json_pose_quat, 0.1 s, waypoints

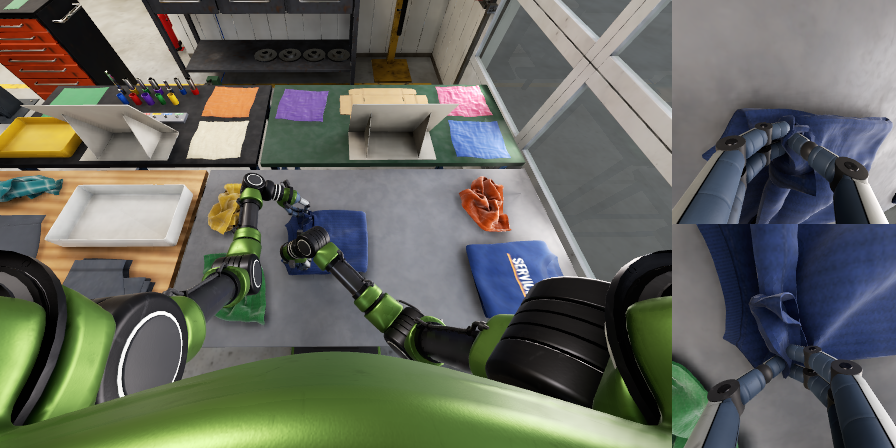R 372 137 845, 0 0 -100, -8 -100 0, 0, tips 0 -7 145, 12 11 146, -12 9 147. L 597 138 844, 0 -38 -93, 9 -92 38, 0, tips 0 11 144, 12 -3 145, -12 -3 146. Base. Head 0 62. Camera 98 1 1683, 47 0 -88, 0 -100 0
{"right": {"position": [0.372, 0.137, 0.845], "rotation": [0.002, -0.999, 0.042, -0.001], "gripper": 0.000, "thumb": [0.000, -0.007, 0.145], "index": [0.012, 0.011, 0.146], "middle": [-0.012, 0.009, 0.147]}, "left": {"position": [0.597, 0.138, 0.844], "rotation": [0.192, 0.980, 0.044, -0.007], "gripper": 0.000, "thumb": [0.000, 0.011, 0.144], "index": [0.012, -0.003, 0.145], "middle": [-0.012, -0.003, 0.146]}, "base": [0.000, 0.000, 0.000], "head": [0.000, 1.083]}

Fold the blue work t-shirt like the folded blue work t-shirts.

{"right": {"position": [0.372, 0.145, 0.847], "rotation": [0.004, -0.999, 0.044, -0.005], "gripper": 0.035, "thumb": [0.000, -0.029, 0.145], "index": [0.012, 0.026, 0.147], "middle": [-0.012, 0.026, 0.147]}, "left": {"position": [0.597, 0.145, 0.846], "rotation": [0.188, 0.981, 0.044, -0.006], "gripper": 0.035, "thumb": [0.000, 0.028, 0.146], "index": [0.012, -0.027, 0.147], "middle": [-0.012, -0.026, 0.147]}, "base": [0.000, 0.001, 0.000], "head": [0.002, 1.083]}
